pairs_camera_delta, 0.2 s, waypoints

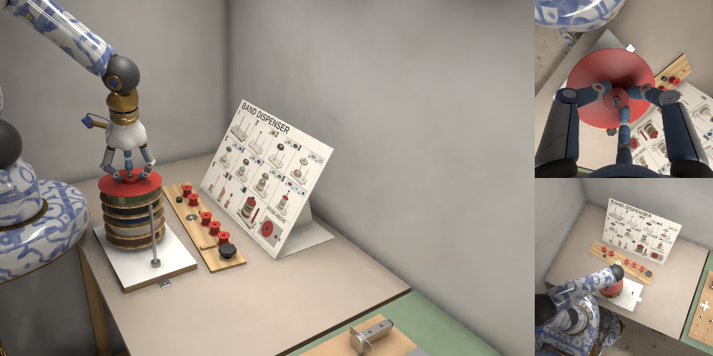R -325 -15 1058, -13 76 64, 68 -40 61, 33, tips 0 -29 147, 13 8 142, -25 15 147. Base. Camera 676, 4 -89 -46

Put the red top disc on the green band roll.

position x=+0 y=-1 z=-1 rotation rx=+0.1 ry=+0.2 rz=-0.1 grip=+1 thumb thumb_x=+0 thumb_y=-1 thumb_z=+0 index index_x=+1 index_y=+1 index_z=+0 middle middle_x=-1 middle_y=+0 middle_z=+0
